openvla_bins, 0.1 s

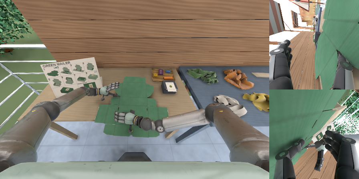R -111 189 684, -79 -9 61, -61 -4 -79, 58, tips 0 -37 144, 23 40 146, 0 40 146, -23 40 146. L -139 13 766, 100 -3 4, -2 65 76, 126, tips 0 79 144, 23 -74 147, 0 -74 147, -23 -74 147. Base. Head 0 49. Camera 1461, 0 -66 -75

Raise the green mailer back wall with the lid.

128 128 128 128 128 128 132 128 126 128 128 128 128 128 128 128 128 128 128 128 128 128 128 128 128 244 128 127 128 128 128 128 128 128 128 128 128 128 128 128 128 128 128
